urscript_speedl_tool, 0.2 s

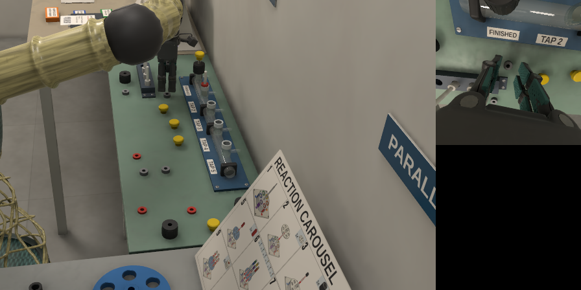R -95 831 1482, 0 100 0, 3 0 -100, 36. Camera 881, 4 58 82, 100 -7 0

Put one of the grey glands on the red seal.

speedl(in_tool([0.001, 0.000, 0.014, 0.00, 0.00, 0.00]), a=5)
rq_move(174)
